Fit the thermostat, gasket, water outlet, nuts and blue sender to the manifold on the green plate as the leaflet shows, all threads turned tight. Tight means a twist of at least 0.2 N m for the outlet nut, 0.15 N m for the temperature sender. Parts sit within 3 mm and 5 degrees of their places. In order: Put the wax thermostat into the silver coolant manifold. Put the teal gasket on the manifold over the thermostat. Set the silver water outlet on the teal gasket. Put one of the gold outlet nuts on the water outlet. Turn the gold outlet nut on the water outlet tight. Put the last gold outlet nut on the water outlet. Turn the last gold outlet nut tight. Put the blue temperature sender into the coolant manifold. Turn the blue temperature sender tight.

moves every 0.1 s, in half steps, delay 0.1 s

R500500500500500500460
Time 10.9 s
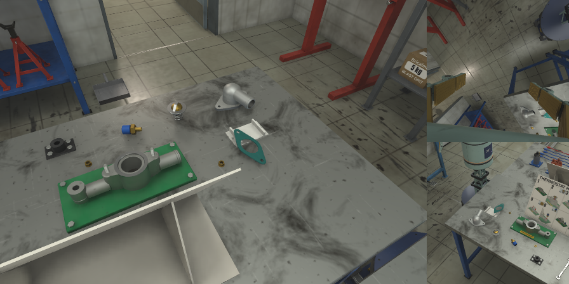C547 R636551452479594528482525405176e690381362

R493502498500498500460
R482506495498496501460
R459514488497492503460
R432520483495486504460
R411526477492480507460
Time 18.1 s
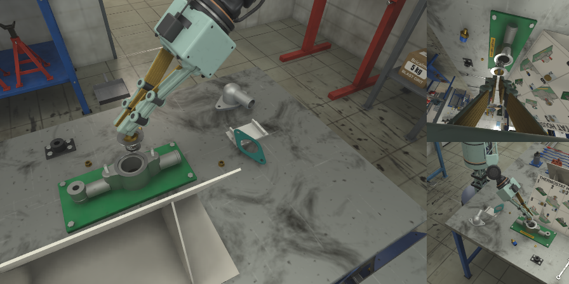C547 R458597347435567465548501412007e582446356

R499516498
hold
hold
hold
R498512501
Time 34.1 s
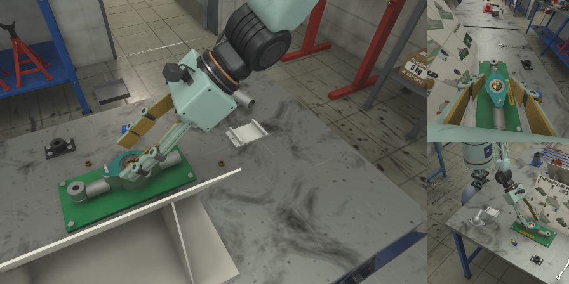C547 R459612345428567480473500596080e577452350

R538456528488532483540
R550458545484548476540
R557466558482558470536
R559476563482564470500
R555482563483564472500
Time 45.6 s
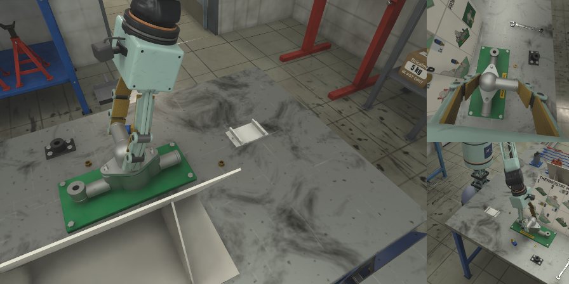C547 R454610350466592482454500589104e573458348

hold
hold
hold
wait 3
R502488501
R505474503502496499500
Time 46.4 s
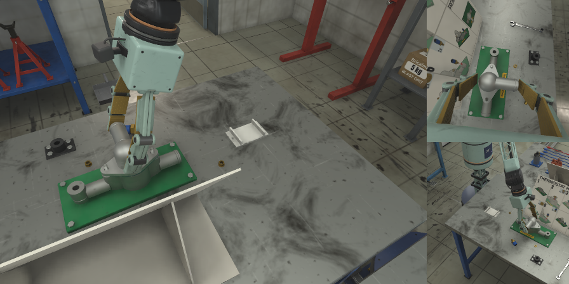C547 R454611350466592482454500589122e573458348

R502452501506482500500
R496440501511466501500
R481428500515450502500
R466424500517440501460
R451436496519434500460
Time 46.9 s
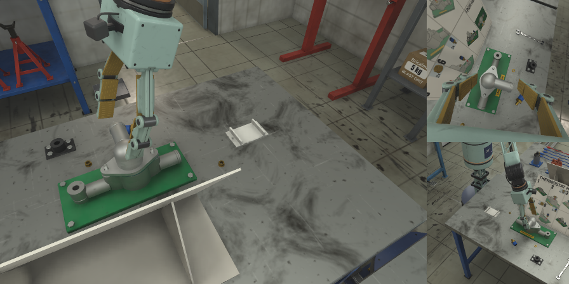C547 R452596351469593482431492572122e575454347

R439456493518432499460
R431488492521432500500
R429524493521434500500
R439558493521434502500
R455576495520434502460
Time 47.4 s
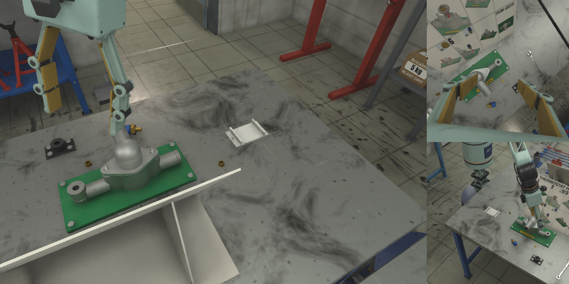C547 R437591349483597484403486518108e562480344

R469590495521434502460
R479596498521436500460
R485594498520440498460
R492588500518448497466
R495568497512466498500
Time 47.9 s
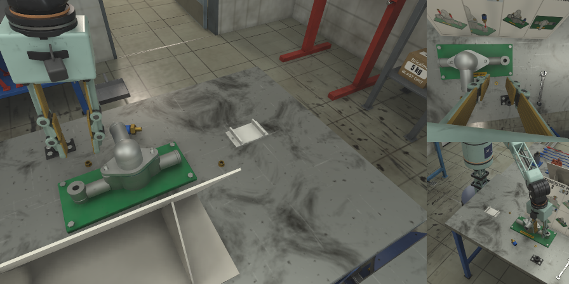C547 R431612349492599494409490460036e553512339

R498546499508482500500
R498520501
R498508501502498501500
hold
hold
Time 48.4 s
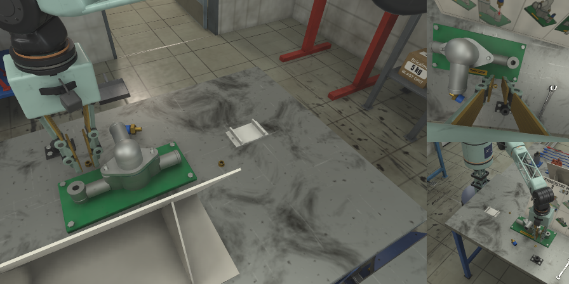C547 R431620348493600498415493448023e552517338

B500499500
R500500500 B500493500
B500485500
B500484500
hold
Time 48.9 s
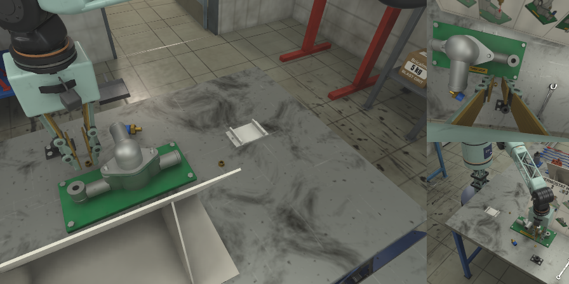C547 R429620352493600498415493448023e550516342

hold
hold
hold
hold
hold
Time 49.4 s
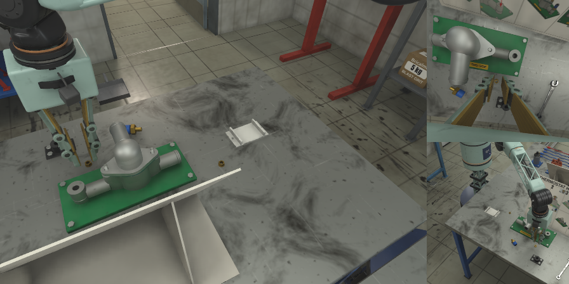C547 R429621353493600498415493448023e550516342

R499512502500502500500
R499524504
R499534504500502500500
R499532502500502500500
R498528501
R498526501
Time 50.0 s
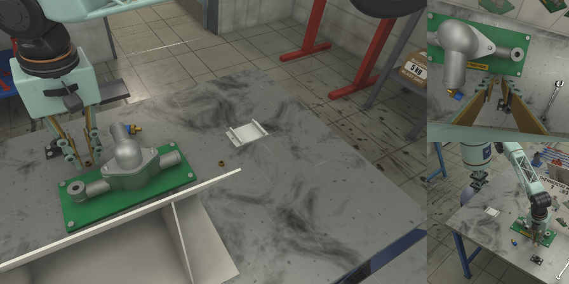C547 R428627353493600498414493450023e549523342

hold
R500504500
hold
R500500500500500500476
hold
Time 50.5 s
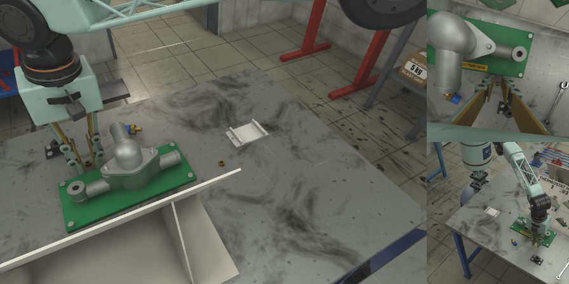C547 R428629353493600498414493450023e549524342

hold
hold
hold
hold
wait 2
R500490500
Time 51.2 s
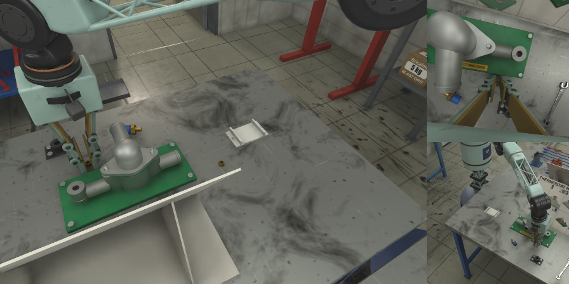C547 R428629353493600498414493450012e549524342

R502476499500502500500
R508454491500512500500
R518436482499524498500
R532422469500536494500
R543418457500544492500
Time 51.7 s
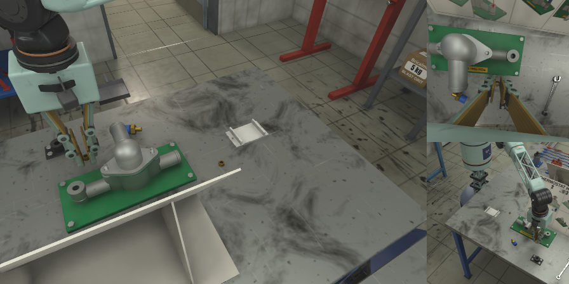C547 R431617350493600499407493464012e551506340

R553420448499548490500
R558428443499546490500
R555456448501540489500
R545484455500532492500
R525512471500518492500
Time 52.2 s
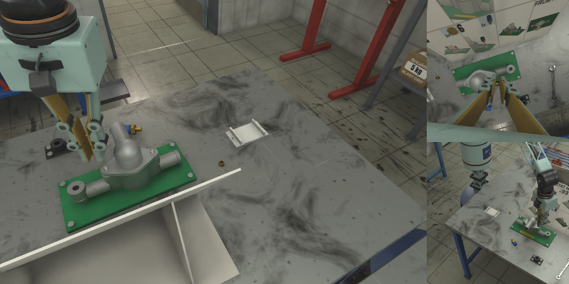C547 R444603338498600501400498501012e558480332

R509520489498508494500
R500520500
R501510502
hold
hold
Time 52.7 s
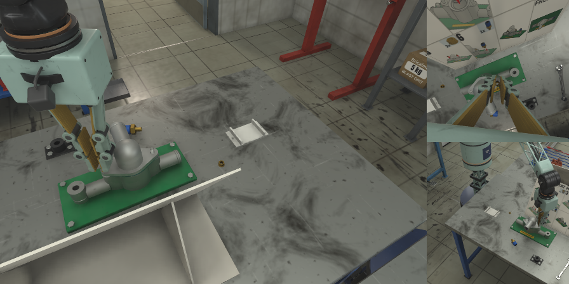C547 R446606336500600500400500504012e557483332

R500502500501504502500
R500502500501508504500
R499502498504516505500
R499504498504522507500
R499504498504520507500
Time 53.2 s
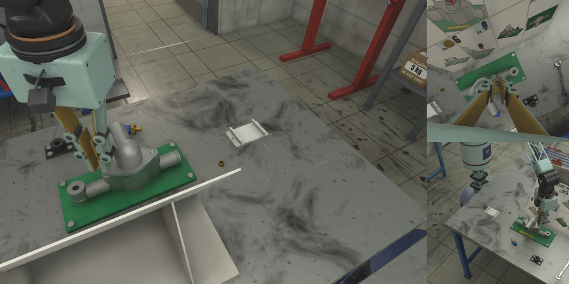C547 R446607336497600502401497515012e558480331

R500506500504514505500
R500506500
R499510498
R499514498
R500516500
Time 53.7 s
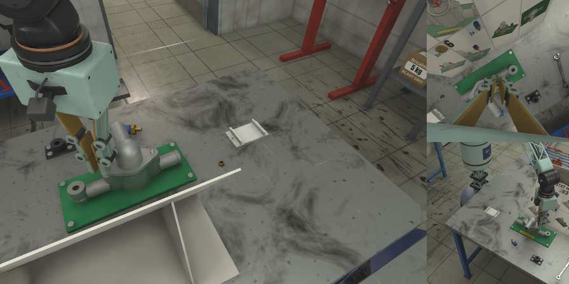C547 R446609336495600503402494521012e559479330

R500512500
hold
hold
R496502501498534501500
R494502502498566501500
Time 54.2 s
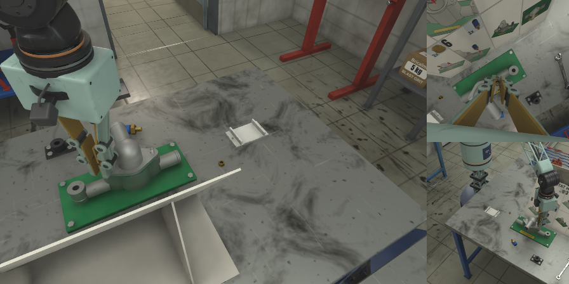C547 R445610336495600503404494528012e558480330

R492502502500582500500
R495502504501584502500
R495502504501586502500
R495502506499586502500
R496502507496588501500
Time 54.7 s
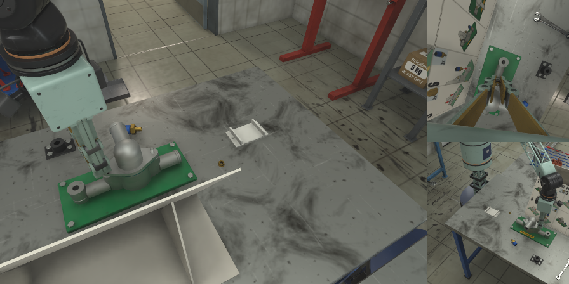C547 R444610337500600505450495586012e556487329

R498502507496588501500
R500502508497590503500
R502502508497588503500
R502502508497590503500
R504502507496588501510
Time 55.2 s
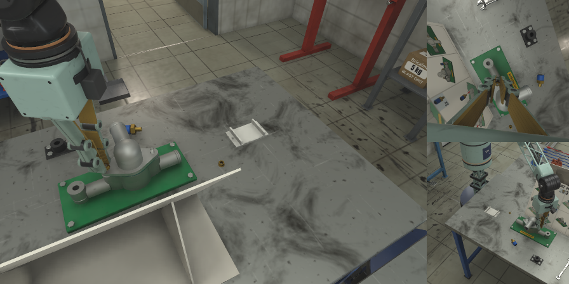C547 R443610339500600501527499596012e555489333

R503502503498564501508
R502502501500530500500
hold
hold
R499498498500476500500
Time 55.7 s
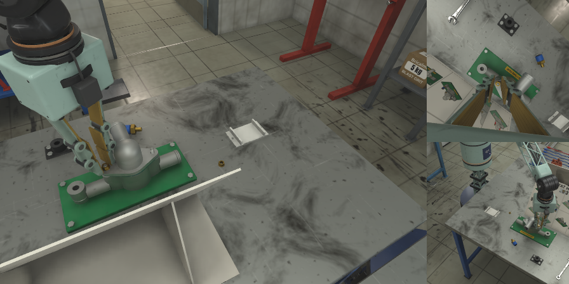C547 R444610340500600500553500585020e555488333

R496500495500442500500
R498500492500420500500
R498502492500412500500
R500502494500414500500
R500500494500414500500
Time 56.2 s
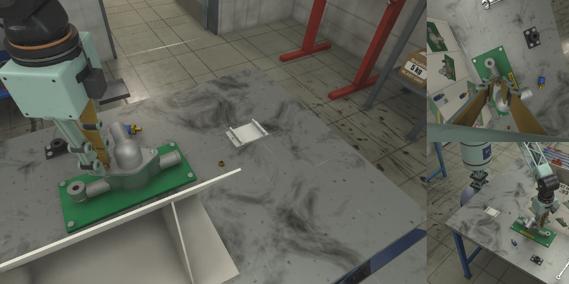C547 R443611338500600500491500600020e555489333

R502500493500414500500
R502500493500414500500
R504500493500414500500
R505500494500416500500
R506500494500416500500
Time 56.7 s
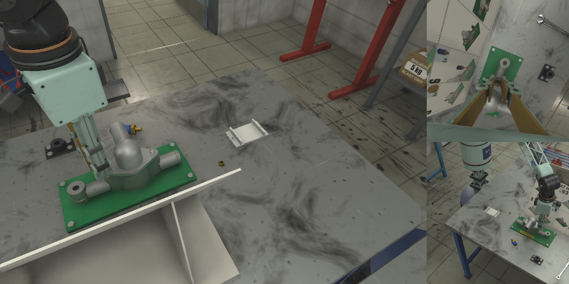C547 R444611336500600500424500565020e556487332

R507500496500414500500
R508500498500414500500
R506500500500424500480
R504500499500456500500
hold
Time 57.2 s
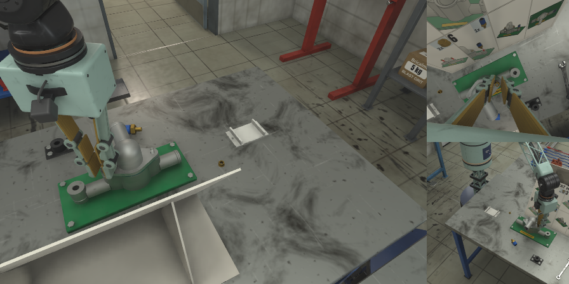C547 R446611336500600500400500504019e557485331

hold
hold
hold
R498500501500510500500
R494500502500542500500
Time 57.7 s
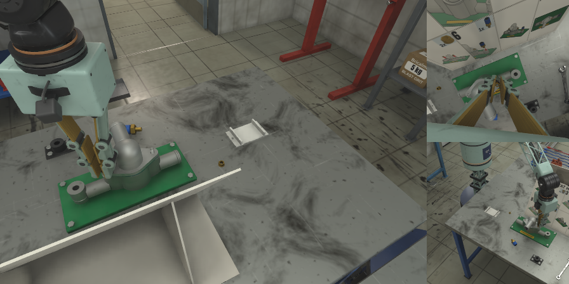C547 R446611336500600500400500506012e557485331

R492500502500570500500
R492500502500584500500
R493500504501586502500
R494500506501586502500
R495500506501586502500
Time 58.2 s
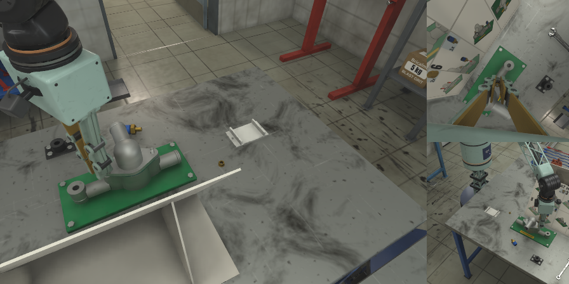C547 R444611337500600500428500570012e555488332

R496500507501586502500
R498500507500586500500
R498500507500586500500
R500500508502586499500
R502500508502584499500
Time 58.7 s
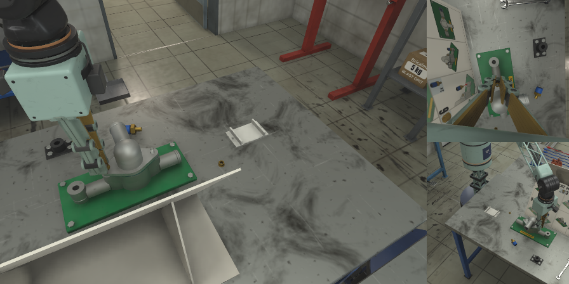C547 R443611339500600500498500600012e555489333

R502500508502584499500
R504500505500584500510
R503500503500562500508
R502500499502528499500
R501500498502506499500
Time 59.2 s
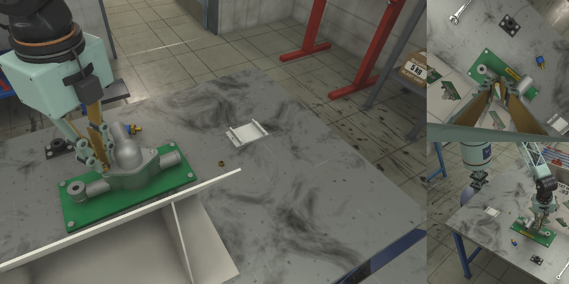C547 R444611340500600500553500584020e555488334

hold
R500500500500474500500
R496500495500440500500
R496500493500420500500
R498500492500414500500
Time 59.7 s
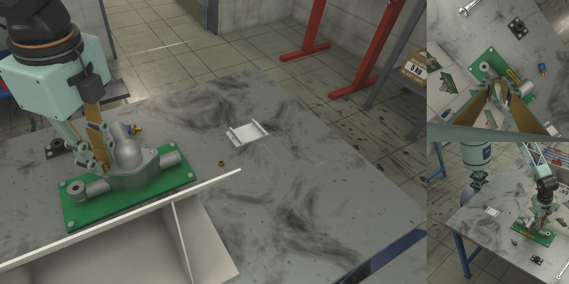C547 R443611339500600500522500598020e555489333

R500500492500412500500
R501500491500414500500
R504500493500414500500
R504500493500414500500
R505500494500414500500
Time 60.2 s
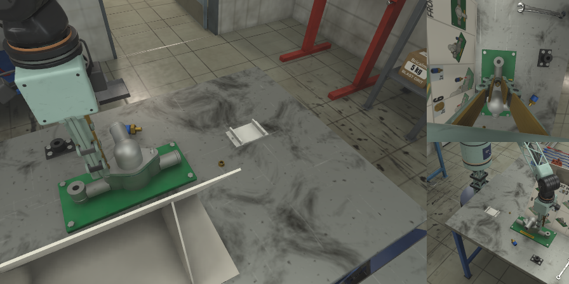C547 R444611337500600500447500585020e555488332

R505500494500414500500
R505498496500416500500
R505500496500416500500
R507498496500414500500
R508500498500424500480
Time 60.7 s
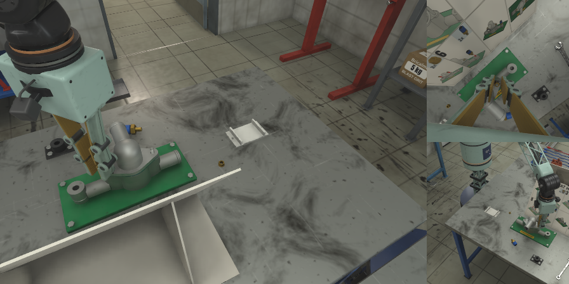C547 R445611336500600500403500523020e556486331

R506500498500456500500
hold
hold
hold
hold
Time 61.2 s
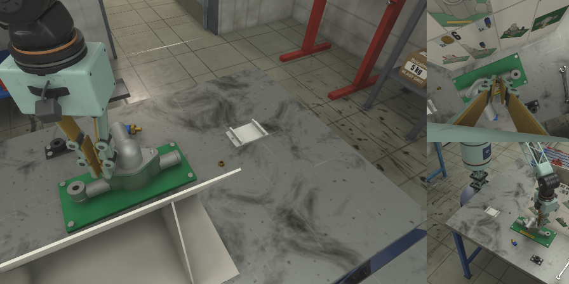C547 R446611336500600500400500504012e556485331

R498500501500510500500
R496500501500540500500
R492500502500570500500
R493500504500584500500
R493500504500586500500
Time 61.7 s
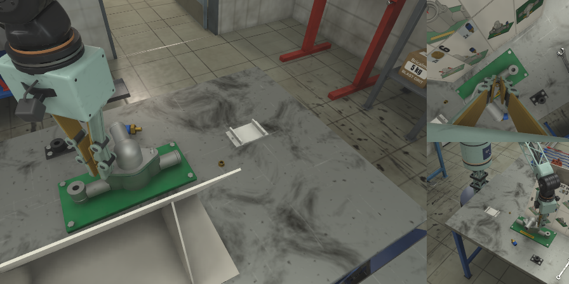C547 R445611336501600500410501544012e556487332

R494500506501586502500
R495500506501586502500
R496500507501586502500
R498500507502586499500
R499500509502586499500
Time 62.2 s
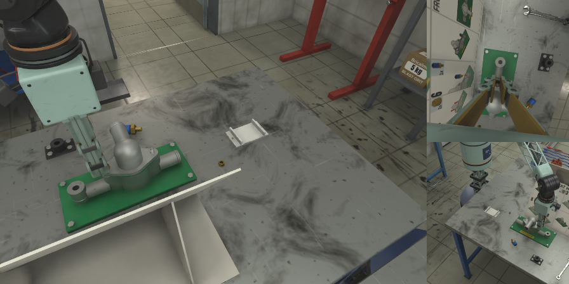C547 R443611338500600500467500595012e555489333

R500500508502586499500
R502500508500586500500
R504500507500586500500
R504500507500584500510
R505500503501560498508
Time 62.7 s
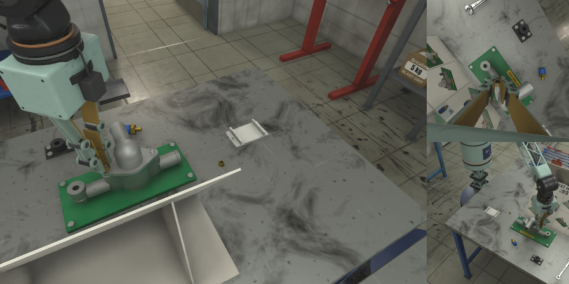C547 R443611340499600500542501591012e555489334

R502500499501528498500
hold
R500502500500498500500
R499500498500474500500
R498500494500442500500
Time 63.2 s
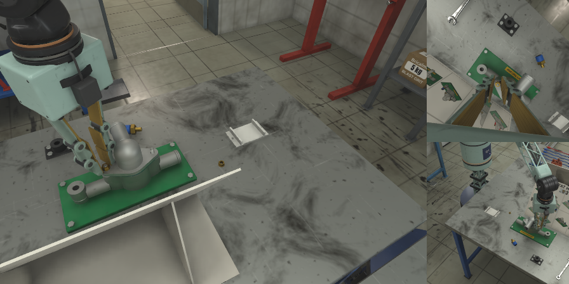C547 R443611340500600500548500588020e555489334

R498500492500420500500
R498500492500412500500
R500500492500412500500
R501500491500414500500
R502500493500416500500
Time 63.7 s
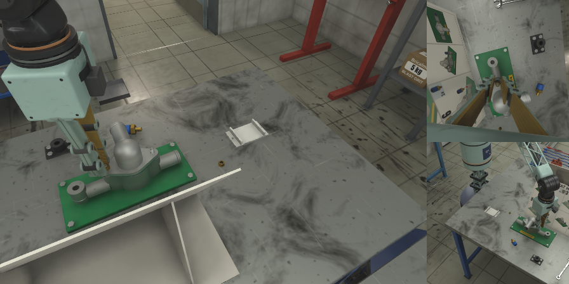C547 R443611338500600500475500597020e555489332

R502500493500414500500
R505500494500414500500
R506500494500414500500
R507498496500416500500
R505500496500416500500
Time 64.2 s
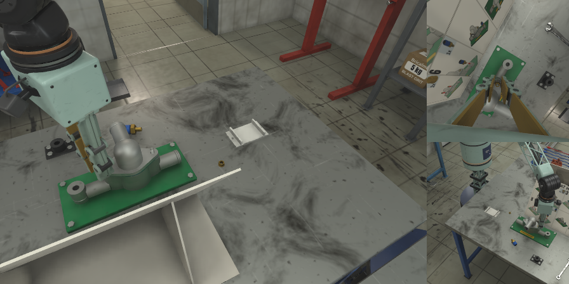C547 R445611336500600500415500552020e556487331

R508500498500414500500
R508500498500424500480
R506498498500456500500
R500500500500486500500
hold
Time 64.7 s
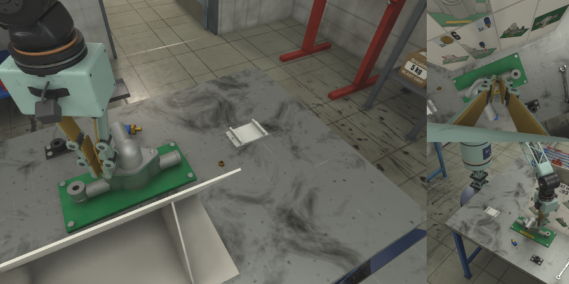C547 R446611336500600500400500503012e557485331

hold
hold
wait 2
R496500501500534500500
R492500502500568500500
R490500503500586500500
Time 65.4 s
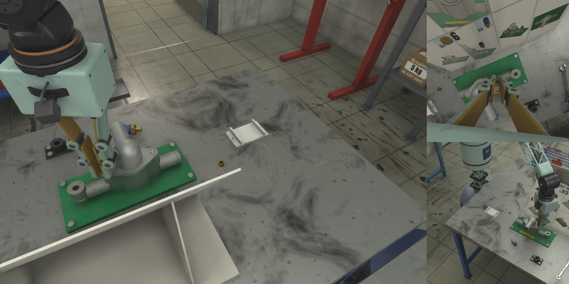C547 R445611336500600500402500519012e556486331

R493500504501586502500
R494500506501586502500
R495500506501586502500
R496500507501586502500
R498500507501586502500
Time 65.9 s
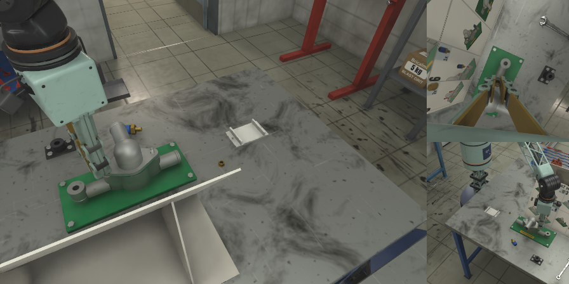C547 R444611337500600500444500583012e555489332

R498500507500586500500
R500500506502586499500
R500500508502584499500
R502500508500586500500
R504500507500586500500
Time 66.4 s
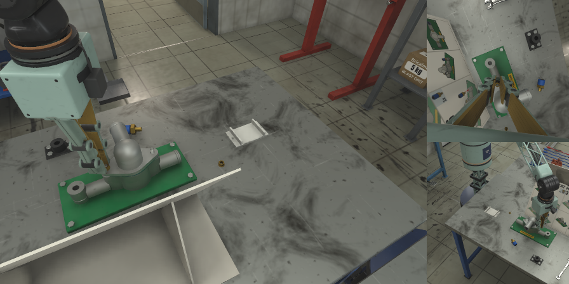C547 R443611339500600500517500599012e555489334

R503500503500568500510
R502500501501534498508
hold
hold
R500500500500498500500
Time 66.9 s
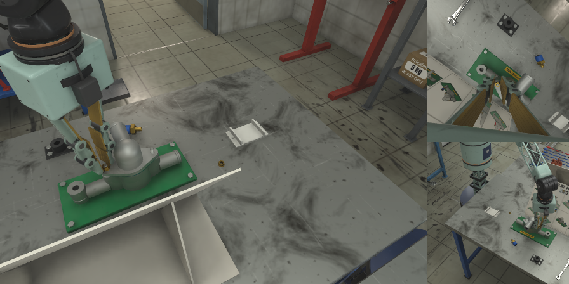C547 R444611340500600500554500584020e555489334

R500502500
R499502498500482500500
R498500494500448500500
R498500492500422500500
R498500492500414500500
